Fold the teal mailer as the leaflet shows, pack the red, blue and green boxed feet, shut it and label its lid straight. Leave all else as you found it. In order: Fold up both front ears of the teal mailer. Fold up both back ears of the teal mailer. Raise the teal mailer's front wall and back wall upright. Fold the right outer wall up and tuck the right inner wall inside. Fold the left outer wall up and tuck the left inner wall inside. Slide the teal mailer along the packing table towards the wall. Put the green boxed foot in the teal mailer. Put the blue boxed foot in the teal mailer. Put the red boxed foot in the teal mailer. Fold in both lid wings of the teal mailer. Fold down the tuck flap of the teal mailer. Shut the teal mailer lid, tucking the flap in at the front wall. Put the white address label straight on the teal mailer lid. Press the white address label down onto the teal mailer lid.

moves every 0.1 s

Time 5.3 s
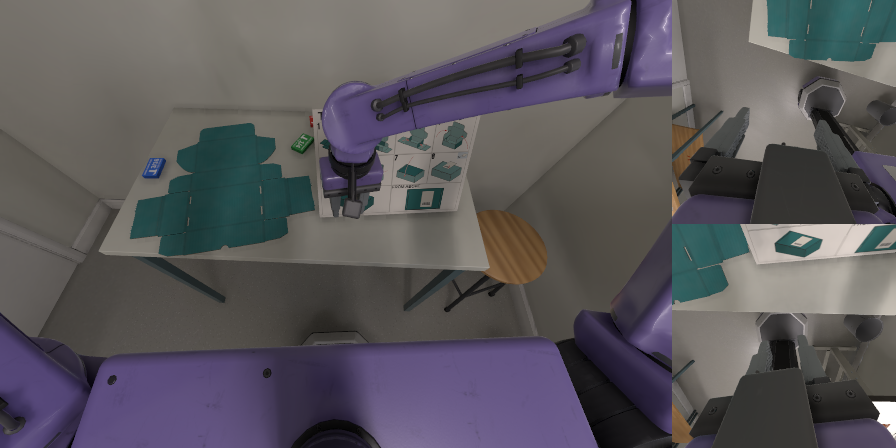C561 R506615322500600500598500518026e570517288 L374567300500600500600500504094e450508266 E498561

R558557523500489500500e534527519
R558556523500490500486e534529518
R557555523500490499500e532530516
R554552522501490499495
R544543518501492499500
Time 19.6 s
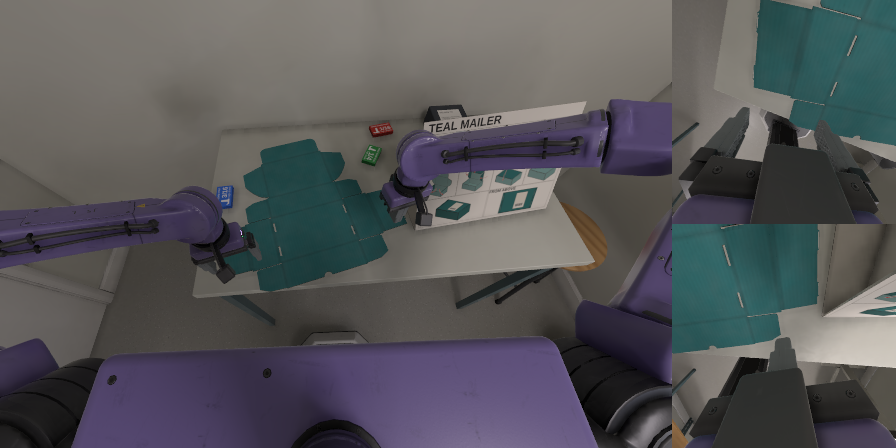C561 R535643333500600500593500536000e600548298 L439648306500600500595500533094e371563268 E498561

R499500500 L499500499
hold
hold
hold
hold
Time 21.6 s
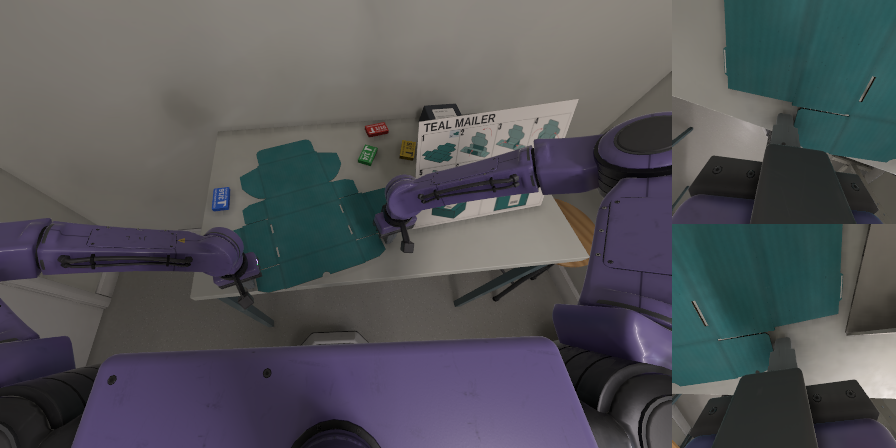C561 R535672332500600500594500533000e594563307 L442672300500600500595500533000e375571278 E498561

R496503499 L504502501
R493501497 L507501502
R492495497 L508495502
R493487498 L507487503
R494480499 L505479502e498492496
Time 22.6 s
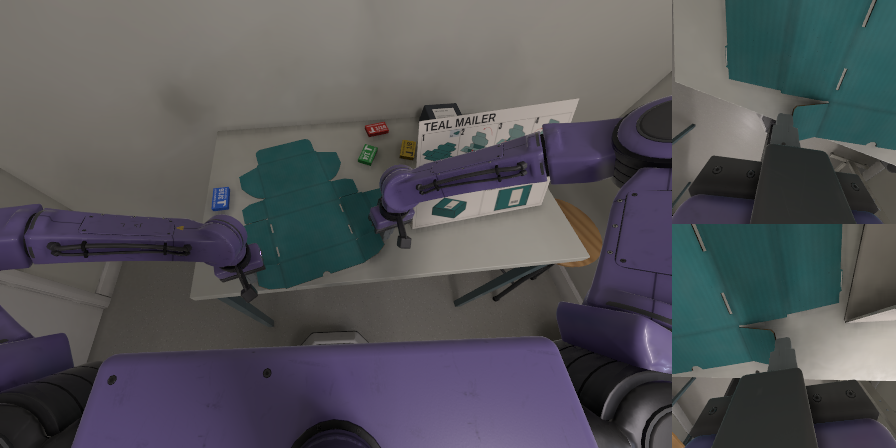C561 R532663331501600500594499533000e592556306 L445663301499600500594501533000e376567279 E498561

R511520504e507515500 L488520497
R511525504 L489524497
R506523502 L494522498
R502518500 L499517499501500499500
R497510499499500503500 L503510501501500497500
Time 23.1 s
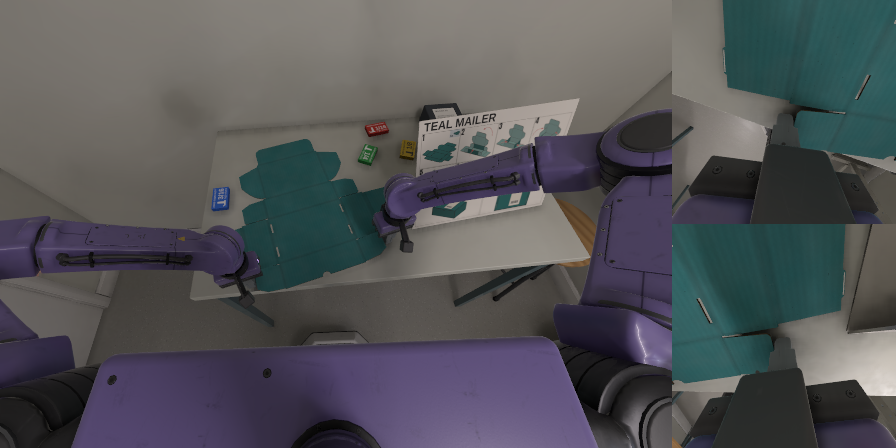C561 R534671332500600500594500533000e593562306 L443671300500600500595500533000e375570278 E498561

R494503498498500506500 L506504502502500494500
R492495497496500512500 L508495502504500488500
R491488496494500518500 L509488503506500482500
R486481494492500522500 L514480504508500478500
R481476493492500524500e532514479 L519476506509500477500
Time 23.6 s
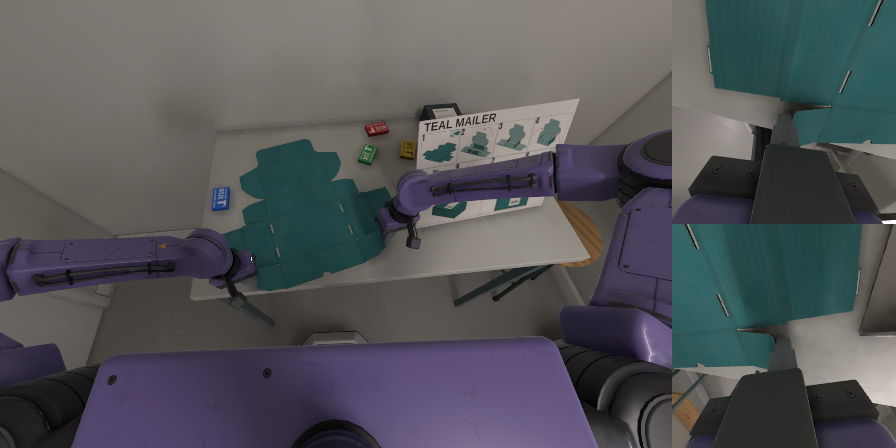C561 R532668331481598493592520532000e600565303 L446668301519598506592480532000e370572268 E498561

R473475490492500523500e525515483 L527475509509500477500
R466478488493500522500 L534478512508500478500
R462487488495500516500 L538486514505500485500
R461494488 L539494515
R460503487499500502500 L539503514501501498500e521500550
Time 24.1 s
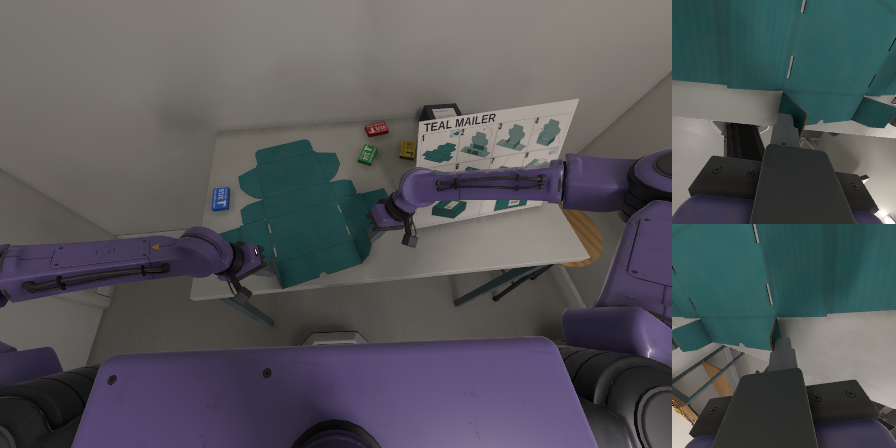C561 R518662326459590486585543530000e605569300 L459662306540591514586458530000e369573265 E498561

R461511486501500498500 L538511513499500502500
R462519486501500495500e463502524 L537518512498500504500
R466524488502500495500e460504523 L535523512498500504500
R475520491e468504517 L526519509499500503500
R485513495e480502510 L515513505
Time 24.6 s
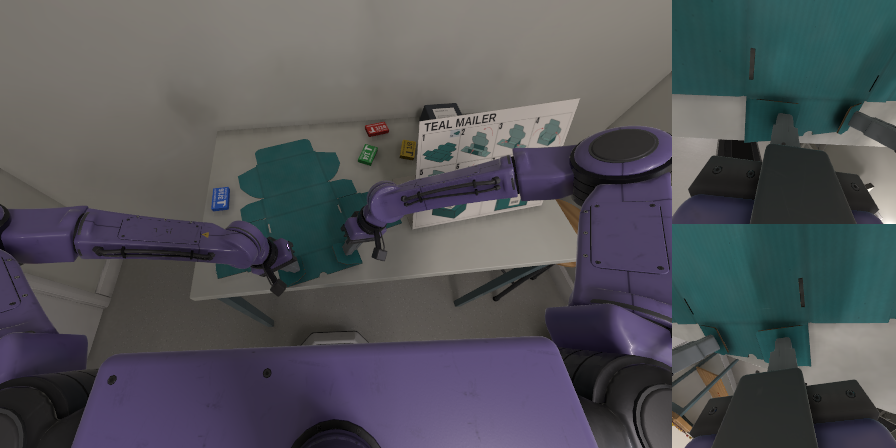C561 R505669321464593487587538530000e591569308 L472669310536593512588462530000e381575286 E498561

R492506494501502499500e492500504 L504506500501501501500
R493502491500503500500e495500502 L497503497501503500500
R490502486499506500500 L491503494500506500500
R487502482499508501500 L486503492500509500500
R484501480499510500500 L483503492500510500500
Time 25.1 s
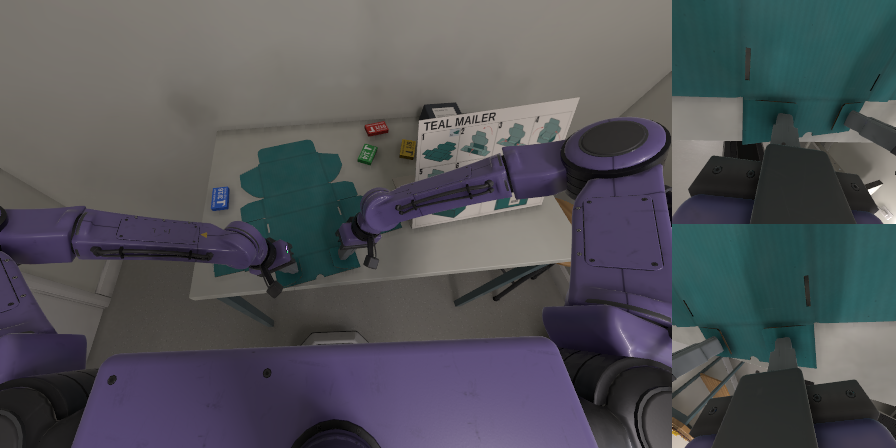C561 R502669319464593490589537526000e587567310 L470668309536593511589463526000e381574286 E498561

R483501478499510501500 L481503491500511500500
R482501478499510501500e482492506 L481503491500510500500
R482502478499510501500e481494506 L481503492499510500500
R483502478499511500500e482498506 L481503492499510500500
R482502478499511500500 L481503493500511500500
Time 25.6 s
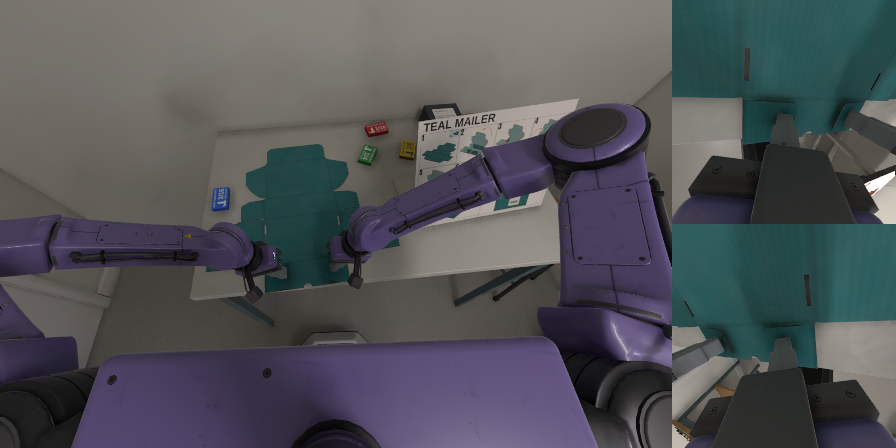C561 R495670310463593496592537511000e580564313 L463669306537593504592463511000e376573280 E498561

R482501478499511500500 L481503493500511500500
R482501480500510501500 L482503493500510500500
R485501483499509501500 L485503494500508500500
R489500487499507501500 L488502495500506500500
R497492492499503499500 L489494497500504501500
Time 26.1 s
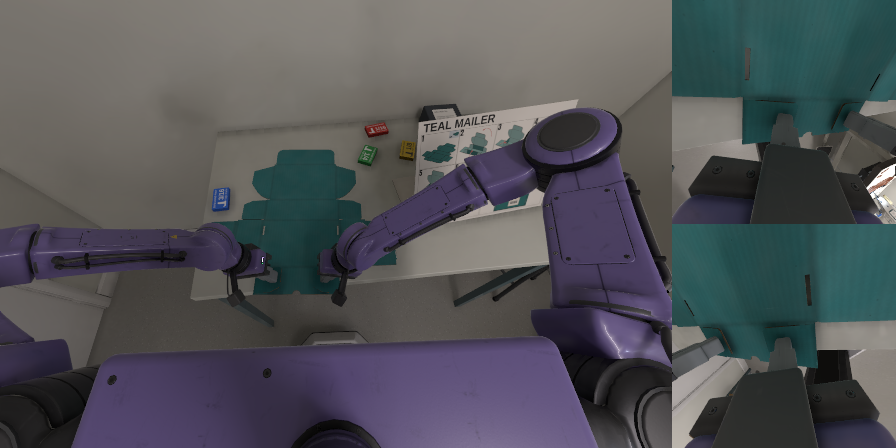C561 R490670303463593500593537499000e576567314 L457670303537593500593463500000e373572275 E498561

R507481497500501497500 L487482499500501503500e492496482
R524463503500499492500 L478465501500499507500e487489471
R540450507500499488500 L467451503500498512500e485489462
R557449513500498483500 L453449509500499516500
R569456521500499481500e539454469 L440456516500500518500
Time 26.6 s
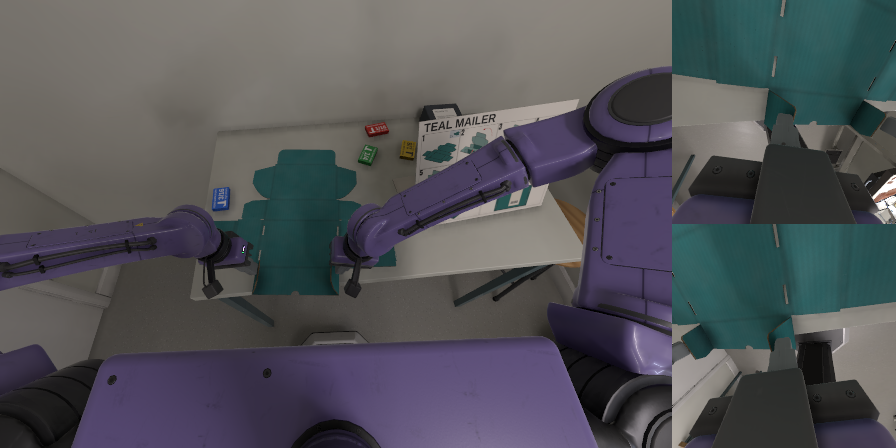C561 R503654306476597501597524500000e581552310 L445655305525597501597475500000e368568263 E498561

R578469532499499481500e545471468 L430470527500500518500
R582482541499500483500e548487469 L425485535499500516500
R582495547499500486500e545499473 L424501542499500514500
R579507548499500488500e538509479 L425514545499500512500
R568524543499500491500 L431527543500500510500
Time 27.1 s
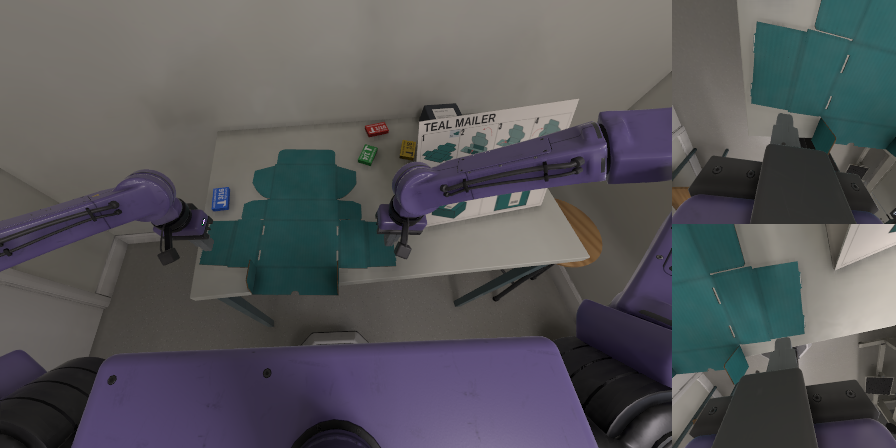C561 R533649322495600500600505500000e599546298 L416652319505600500600495500000e366568256 E498561

R554538535500500493500 L440535538500500507500
R535543523 L456536528500500505500
R520539513 L471532519
R509527506e497516508 L485522510
L493512504
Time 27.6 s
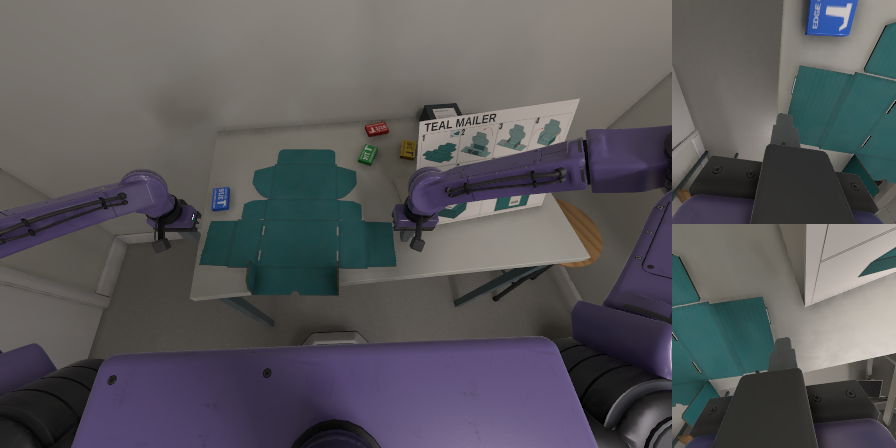C561 R545663329500600500600500500000e602553299 L402664329500600499600500500000e368568263 E498561

hold
R501501499500500500500
hold
hold
R496513499 L498513502500501500500
R493524498500501500500 L497524504
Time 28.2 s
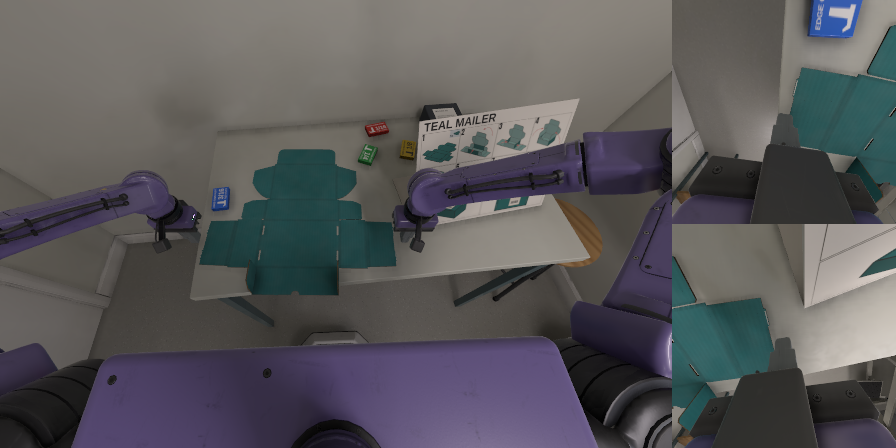C561 R545665329500600500600500500000e601555300 L402665329500600500600500500000e369568264 E498561

R493527498 L497526504
R495521499 L499521503500501500500
R495512500 L503511501
R494504499 L506503499
R494493500e499499500 L507493499
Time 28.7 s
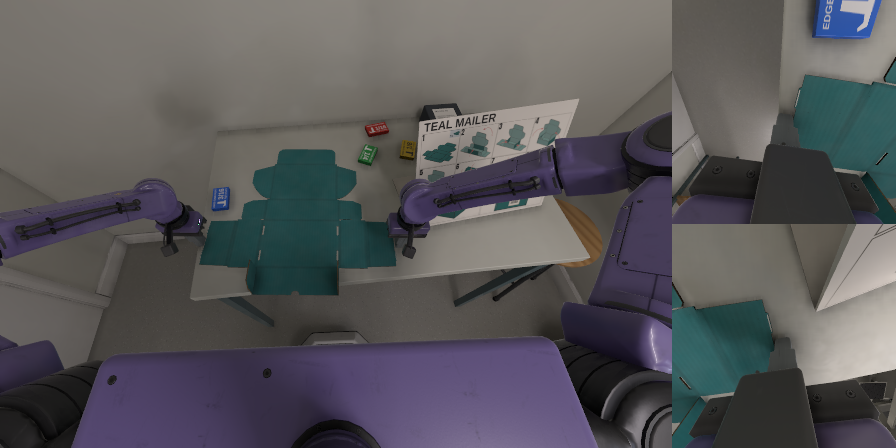C561 R543672329500600500600500499000e597558304 L402672330500600500600500499000e370569269 E498561

R494484500e503492496 L505484500
R495475501e505487493 L504475501
R493469500e503484493 L507470500
R490468499e501484494 L511468499
R487469500e499484495 L513470500
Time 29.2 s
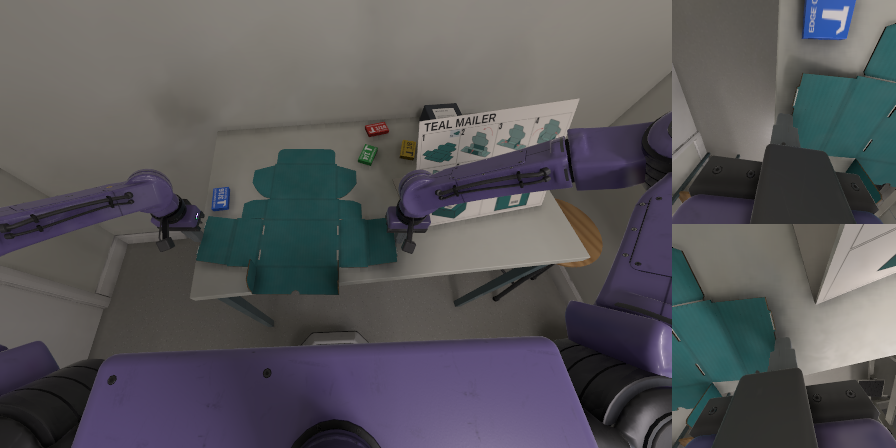C561 R541664329501600500600499499000e598554302 L403663330499600500600501499000e369567266 E498561

R484473500e497486497 L516473500
R483476500 L516477500
R487483500 L514483500
R493491501 L508491500
R502498504 L499498504
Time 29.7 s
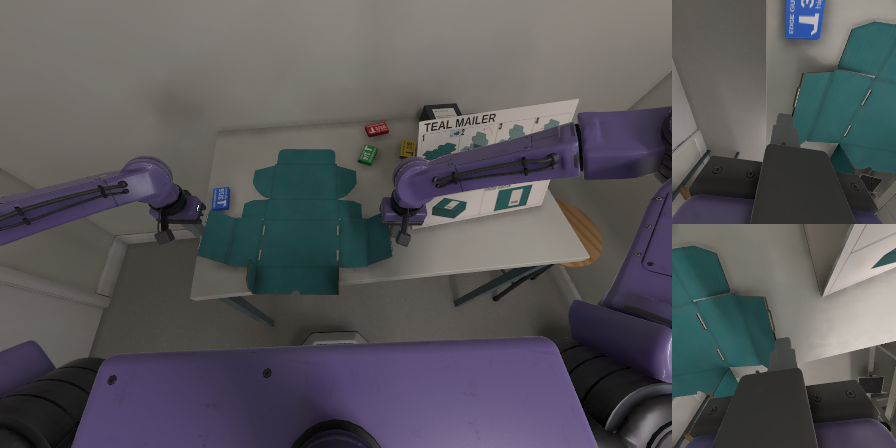C561 R536655329500600500600500499000e596549301 L408655330499600500600501499000e370564265 E498561

R508502509 L492502509
R510503523 L490503523e506500514
R506502537 L495502537e513497527
R491501550 L510501549e524495544
R474503556 L527503555e533495553
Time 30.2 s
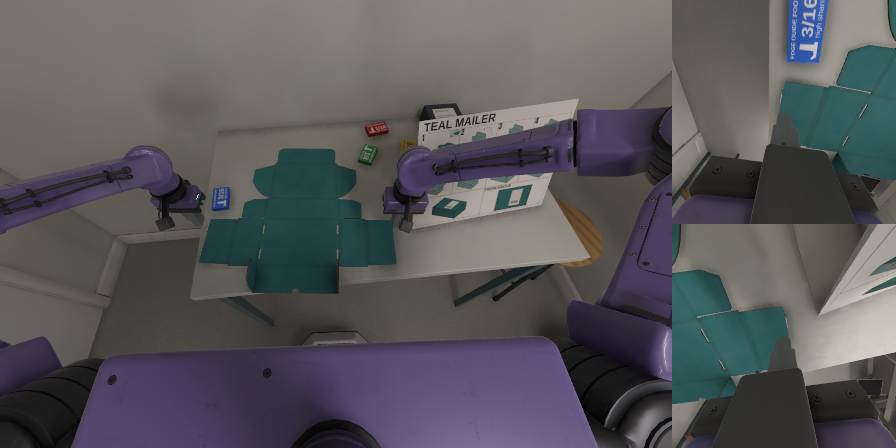C561 R538656337500600500600500500000e595552303 L406656338500600500600500499000e373563273 E498561

R461511551 L541510551e539500556
R455519541 L546519542
R462523527 L539523528501500500500
R472522516 L527522516
R485515507 L515515507
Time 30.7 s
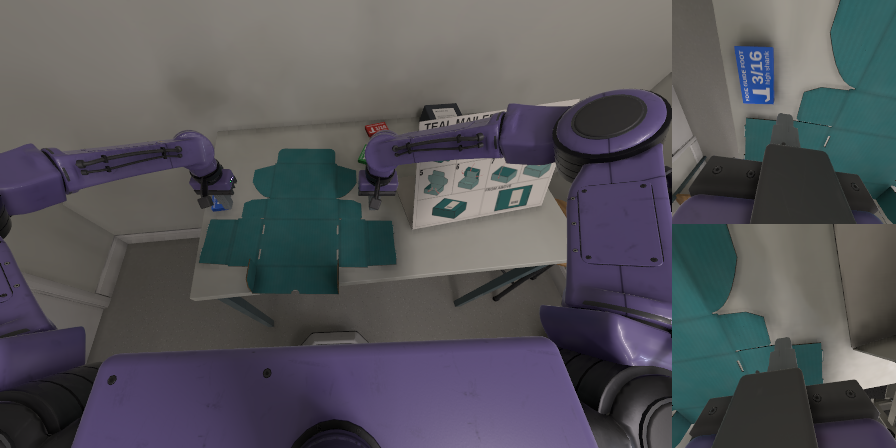C561 R524662354500600499600500500000e579560312 L421662355500600499600500499000e387565291 E498561

L507508502
hold
L501501500
hold
hold
R499513502e497513503 L501513502
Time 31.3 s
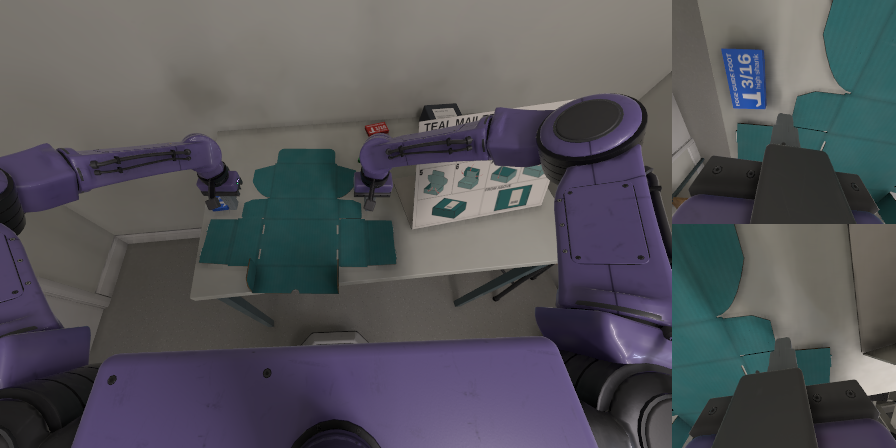C561 R522664355500600500600500500000e577562313 L423664356500600500600500499000e389566293 E498561

R498524504 L502524503
R498527504 L502527503
R498521503 L502520503
R497511501 L503511501
R495503499 L505503499
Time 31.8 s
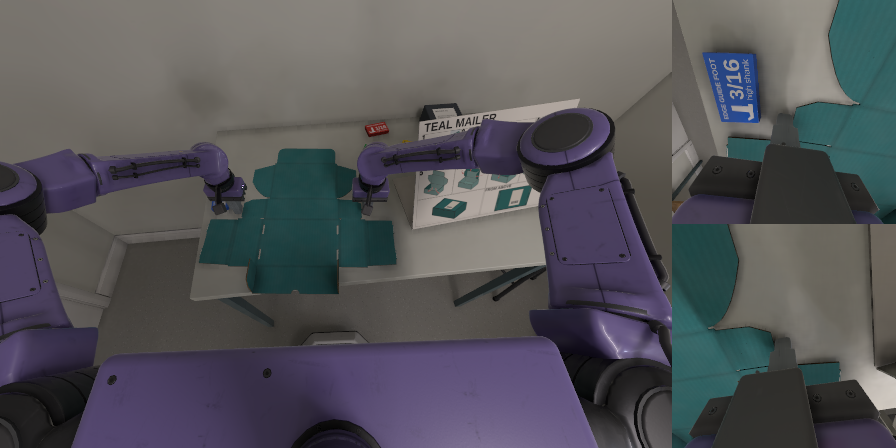C561 R521672356500600500600500499000e574567314 L424672357500600500600500499000e391570295 E498561

R494495499 L506495499
R494488499 L505487500
R495480501 L505480501e496492496
R492476500 L508476500
R489475499 L511476499
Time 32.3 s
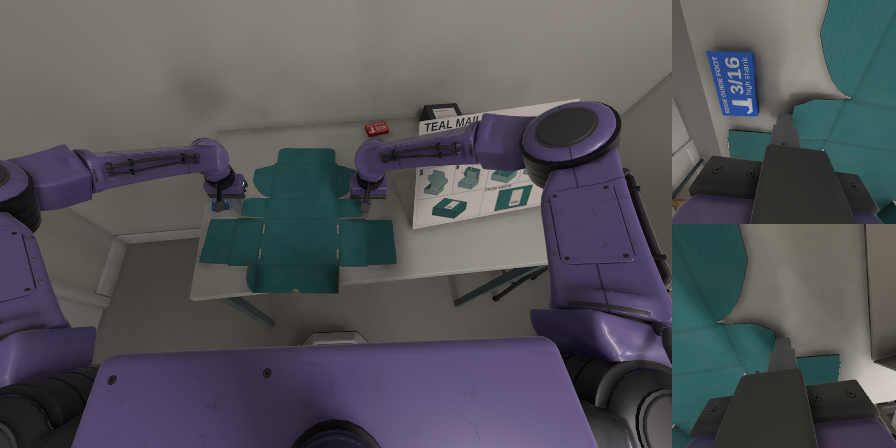C561 R520667356501600500600499499000e574564314 L425667357499600500600501499000e391567295 E498561

R489479499 L512479499
R496493500e502497499 L503493500
R506508500e507508500 L494508500
R512520500 L488521500
R512525500 L488525500
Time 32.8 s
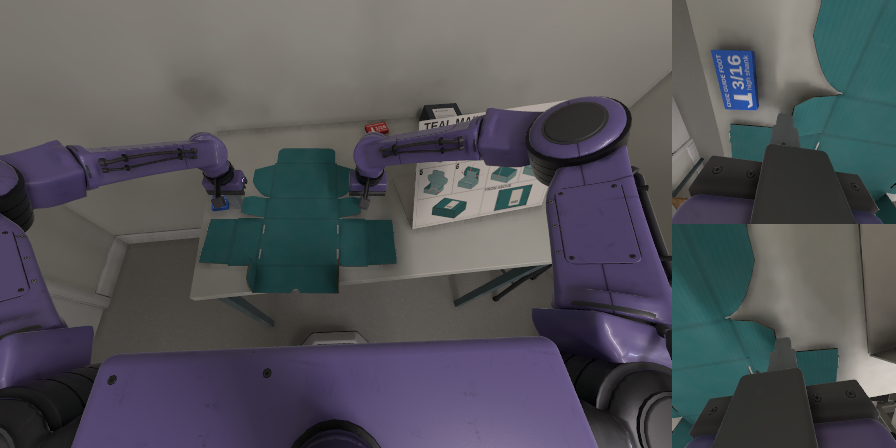C561 R519665356500600500600500500000e575564314 L425665357500600500600500499000e390566294 E498561

R507522500 L493522500
R502517500 L499517500500500499500
R497510500500500503500 L504510500500500497500
R494504500500500506500 L506504500500500493500
R491495499500500513500 L508495500500500487500
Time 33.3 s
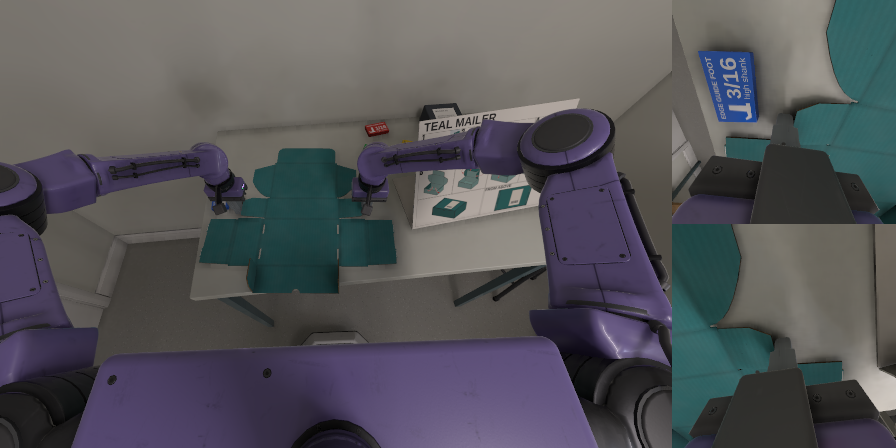C561 R520672356498600500600502499000e575568314 L425672357503600500600497499000e391570295 E498561

R489488499500500519500 L510488500500500481500
R485481500500500523500 L515481500500500477500e479509481
R480476500500500525500 L521476500500500476500e481510482
R471475500500500525500 L529475500500500476500
R464478500500500523500e517515494 L536479500500500477500
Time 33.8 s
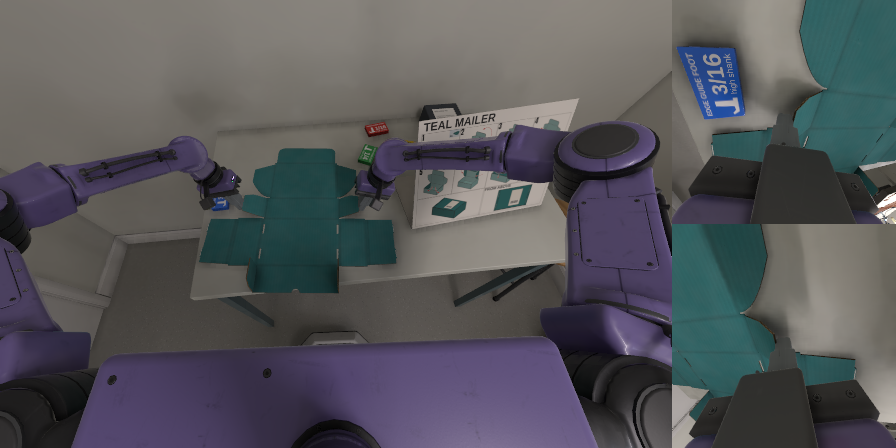C561 R515665357469595500595531499000e587570311 L430665357530595500595470499000e384573289 E498561

R459487501500500516500e502515500 L541487500500500483500
R459494502e486510506 L541494500
R458503500500500502500e471506511 L542503499500500498500
R459510500500500498500e461504513 L541510499500500503500
R460519500500500495500 L540519499500500505500
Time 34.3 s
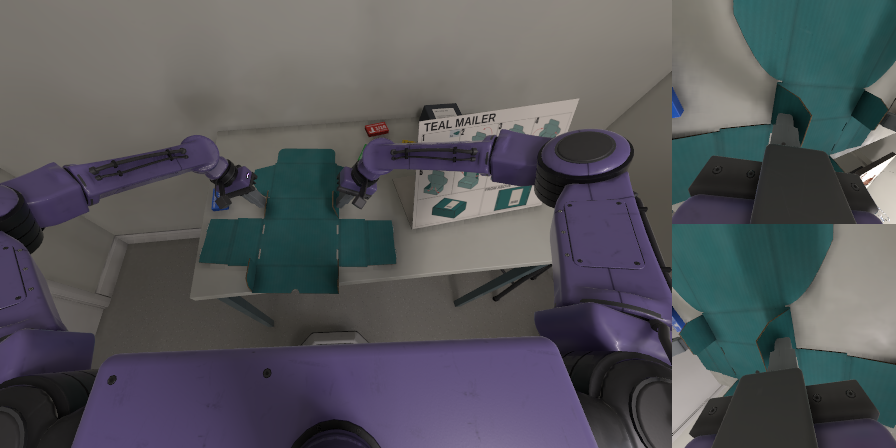C561 R499663357458591500591542499000e581574313 L446663357542591500591458499000e387575292 E498561

R464524500500500495500 L536524500500500505500
R474520500501500496500 L526520500500500504500
R485513500 L515513500
hold
R497503499
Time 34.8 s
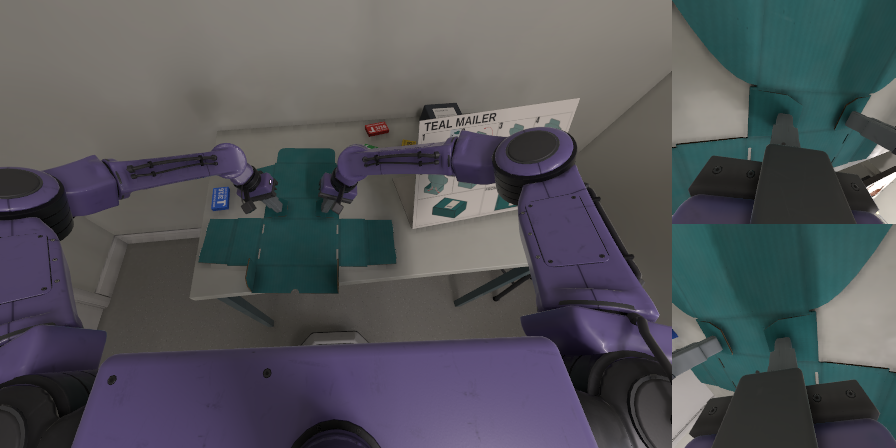C561 R489669357463593500593537499000e569576316 L455669357537593500593463499000e394575298 E498561

hold
R498501499 L501502500
R502493499499500499500e505497499 L499495500500500500500
R507483499499500498500e509489499 L494485500500500501500
R519466499500500494500e514472497 L485470500500500505500e490480492
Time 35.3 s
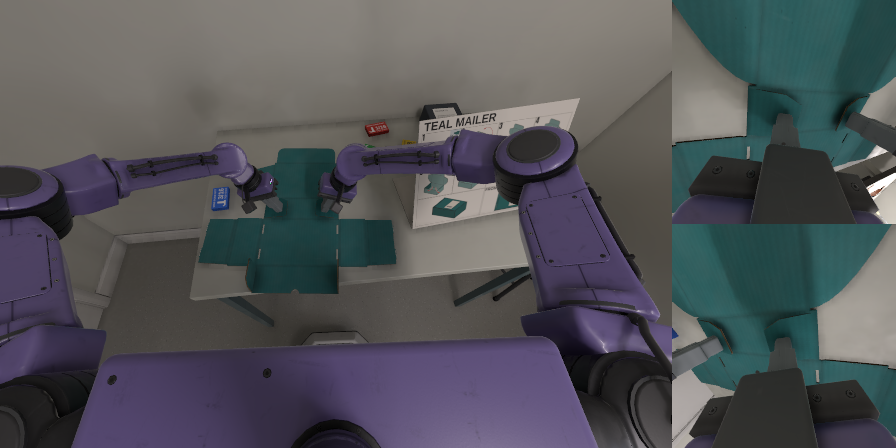C561 R490668356464593500593536499000e570575315 L456668356537593500593463499000e394574297 E498561

R530452496502500489510e518456494 L475457500500500509510e489473491
R533447483506501486508 L469452501496501514509
R531451468511502484514 L467454504492501518516
R521462447518503485500e498421478 L475467509484502521500
R512474431524503486513e477418473 L486480512478503522512
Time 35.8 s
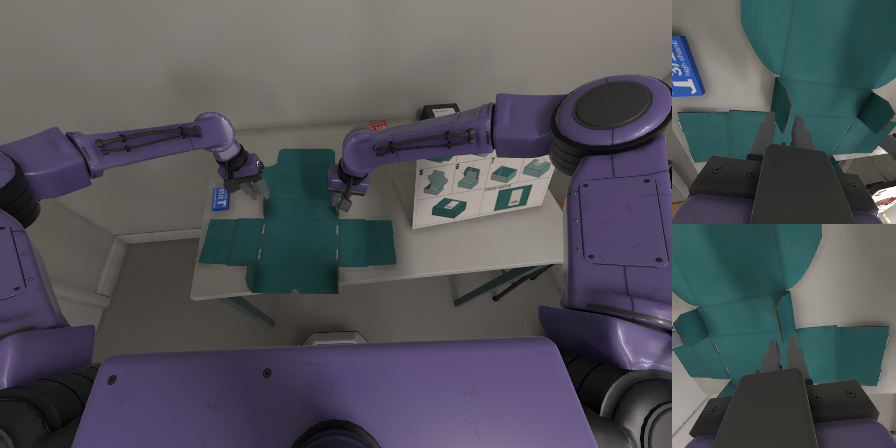C561 R500650349480597511598520500014e575552311 L445652358519598493598481500026e394563297 E498561

R506487419527503488500e456426472 L496492512477503519500
R503496415528503490508e435442473 L503499510481503514500
R501504419527503492500e422464477 L504502506488502509500
R499509425526503493500e416487484
R498510441520502495500e441515501
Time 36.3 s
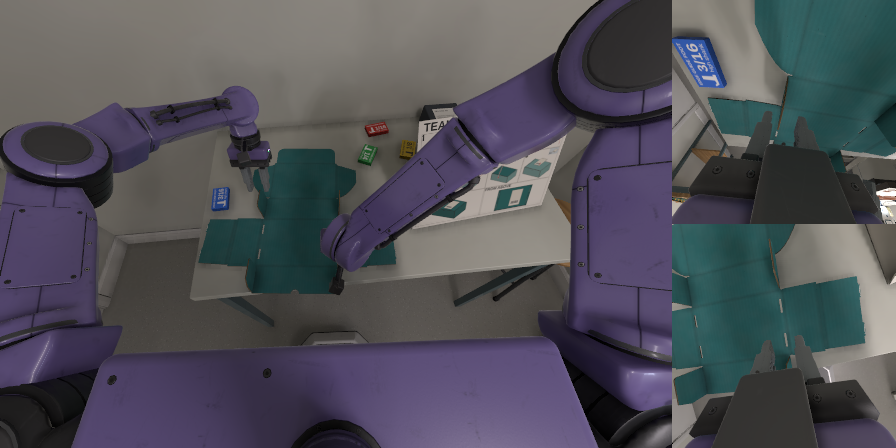C561 R501647317496588547600504501031e551531302 L444650361500595469600500499034e413566307 E498561

R498507463513501497500e480534518
Re516545529
R500501495e534550531 L502501501
Re541553528
Re541556523
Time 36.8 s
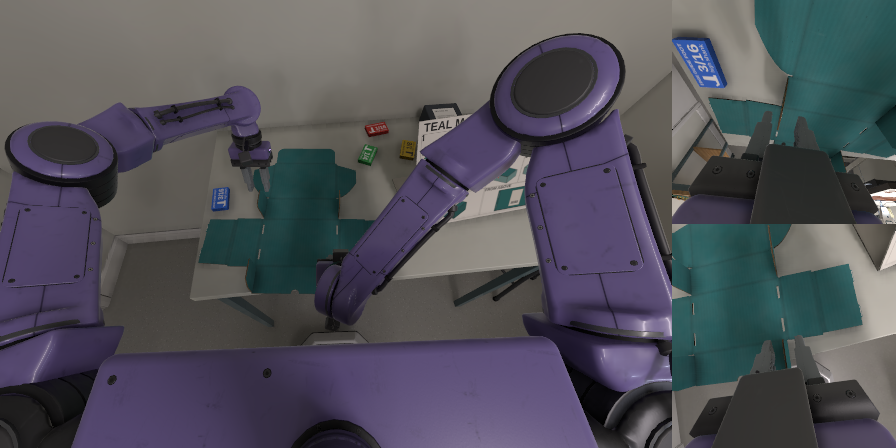C561 R500649307498583556600502500031e552547310 L444651361499595469600500499034e413567307 E498561

Re541558518
Re538561512
Re537562507
Re533563501
Re531564496
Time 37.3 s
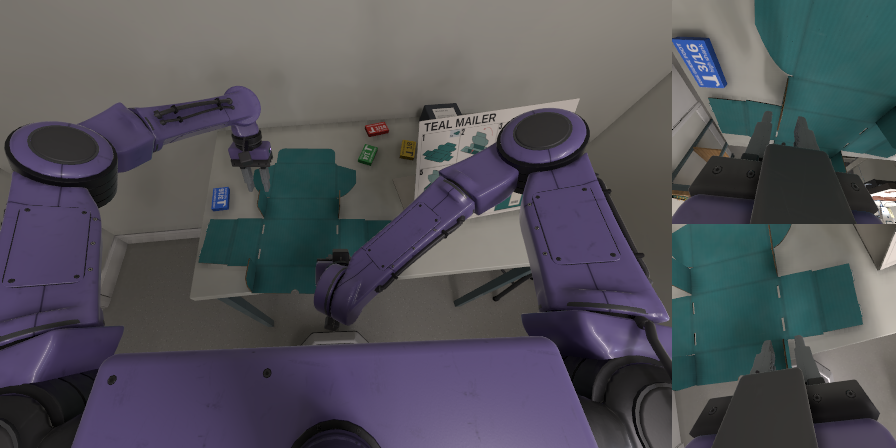C561 R500649307499583556600501500031e568571315 L444651361500595469600500499034e413566307 E498561

Re528564491
Re525564486
Re522563481
Re519563476
Re516561472
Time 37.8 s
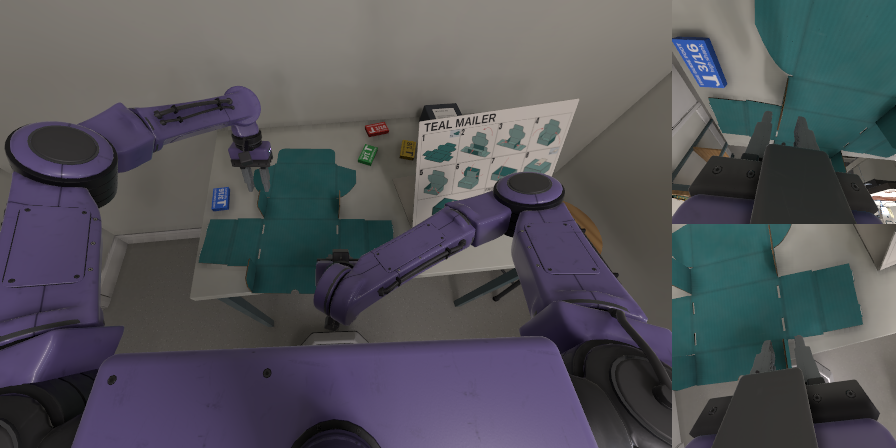C561 R500649307499583556600501500031e578596310 L444651361500595469600500499034e413567307 E498561

Re513558469
Re510556465
Re506554461
Re504551458
Re500548456
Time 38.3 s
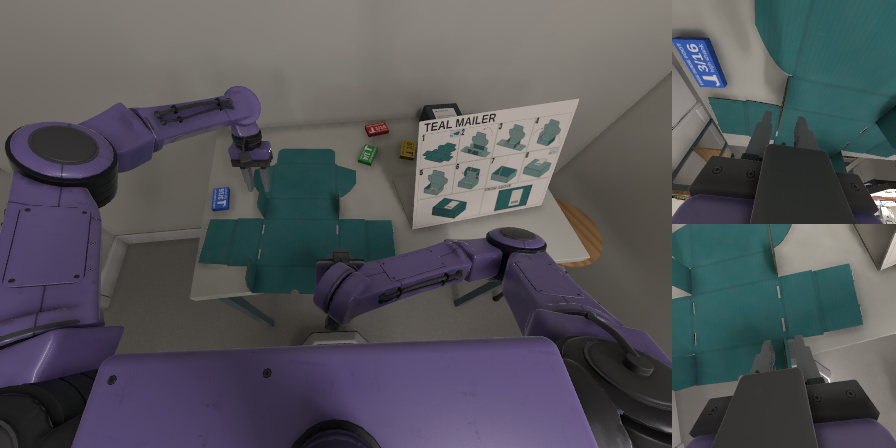C561 R500649308498583556600502500031e581619296 L444651361500595469600500499034e413567307 E498561

R501500500e498544454
Re495540453
Re493536453
R501501498501501500503e491531455
R500502491504501499500e492523463
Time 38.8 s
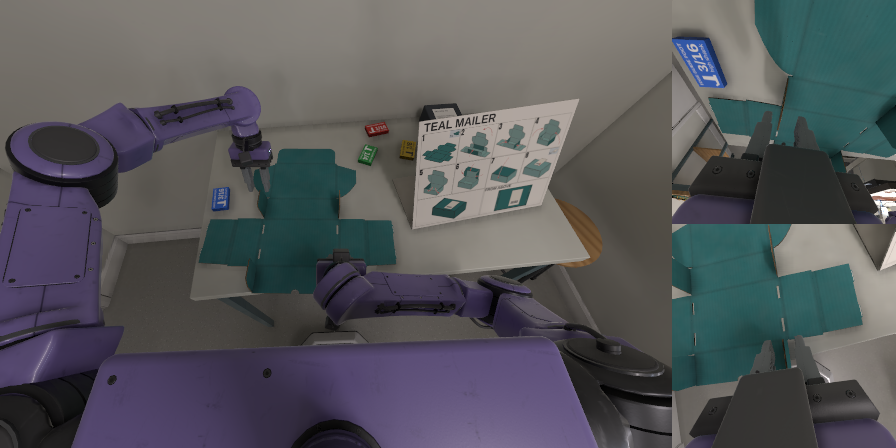C561 R500649308498583556600502500033e579635278 L444651361500595469600500499034e413567307 E498561

R500504483507501498500e494515473
R499503483
hold
hold
R500501499501500500500
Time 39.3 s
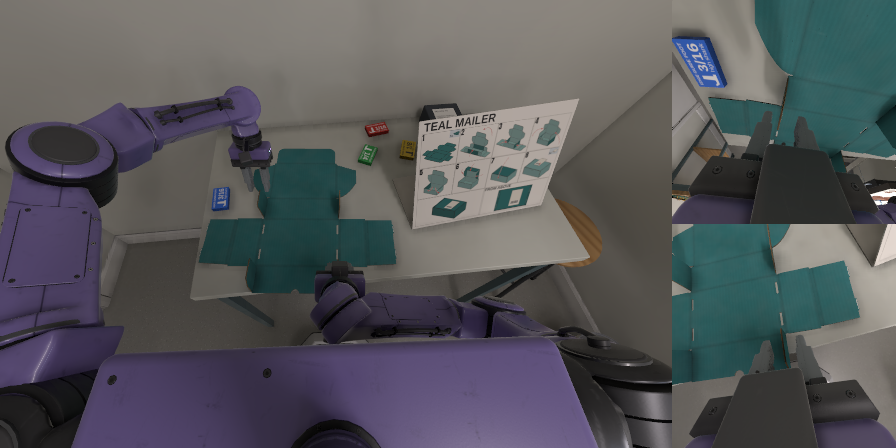C561 R500650303500579561600500500034e578639271 L444651361500595469600500499034e413567307 E498561

hold
R500500500
hold
hold
R499512499 L499507500
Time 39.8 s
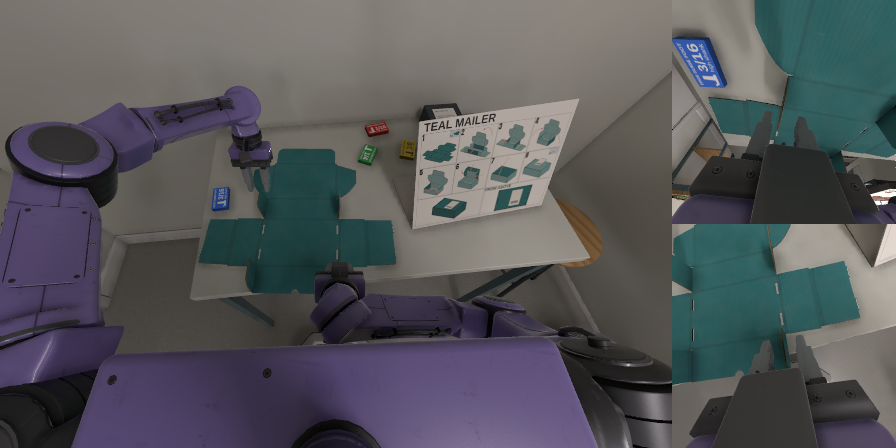C561 R500650303500579562600500500034e578638271 L444651361500595469600500499034e413567307 E498561

R499524499500500500496 L499515500500500500496
R500536500 L499528500
R500541501500500500490 L500536500500500500490
R501538500 L500536500
R500531500 L500530500
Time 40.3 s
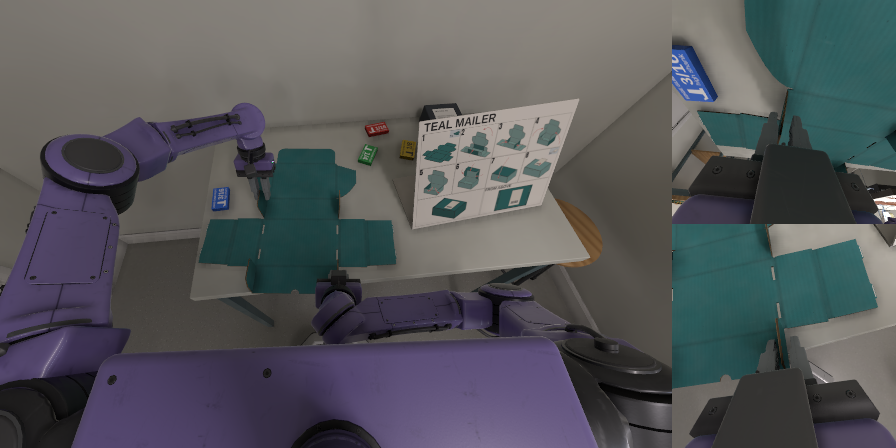C561 R500664302501579562600500499020e582635276 L444662361499595469600500499019e416572308 E498561

R501520499 L500519500
R500510499500500500480 L500510499501500500480
hold
hold
R500502499499500500500 L500502500500500500500
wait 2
